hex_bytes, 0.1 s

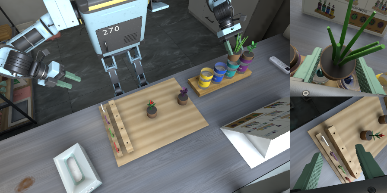R -356 557 491, 53 81 23, 82 -56 9, 56. L 420 612 705, 35 66 -66, -88 0 -47, 57. Base. Camera 841, -6 81 58, 100 7 0

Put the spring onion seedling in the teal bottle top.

8008008008008008007DD7B57B784180080080081A800800800
